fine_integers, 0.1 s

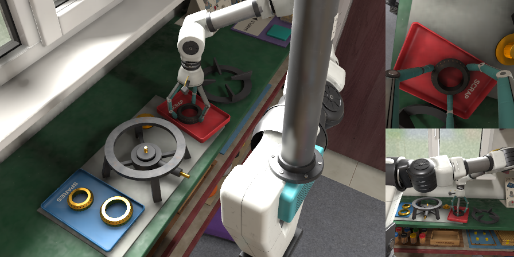R 472 -368 24, 0 0 -100, 99 -15 0, 85, tips 0 -47 198, 43 25 199, -43 25 200. Base. Camera -58 434 966, 37 -58 -73, -83 -56 2
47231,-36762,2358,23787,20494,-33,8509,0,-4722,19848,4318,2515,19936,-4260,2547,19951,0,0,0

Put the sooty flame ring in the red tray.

47187,-36700,2926,23796,20497,-45,8685,0,-4759,19858,4355,2540,19938,-4321,2566,19951,-2,-2,0
